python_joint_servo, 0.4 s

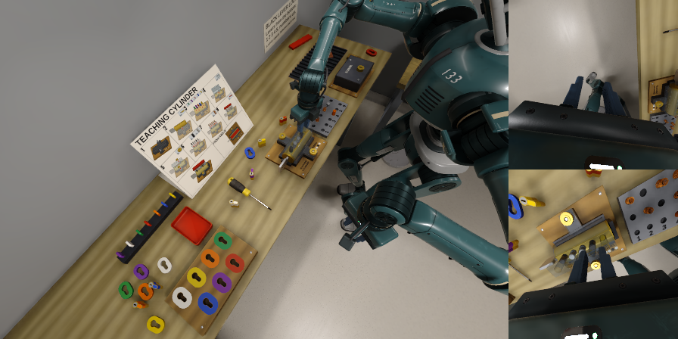R joints 104 7 -108 83 -74 76 117, 460 23 130, 0 -1 -100, -71 -71 1, 21. L joints 107 87 -91 114 -83 104 -122, 351 421 216, 0 0 -100, 50 -86 0, 36. Torso joints 385. Base. Camera 556 572 823, 9 -46 -88, -100 -7 -7
right.servo_j([1.807, 0.122, -1.885, 1.455, -1.300, 1.332, 2.047])
right.gripper.move(0.021)
left.servo_j([1.860, 1.518, -1.590, 1.985, -1.447, 1.814, -2.132])
left.gripper.move(0.036)
torso.move(0.385)
base.move(0.000, 0.000, 0.000)

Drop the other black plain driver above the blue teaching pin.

right.servo_j([1.840, 0.180, -1.876, 1.536, -1.292, 1.341, 2.067])
left.servo_j([1.860, 1.518, -1.589, 1.986, -1.446, 1.815, -2.130])
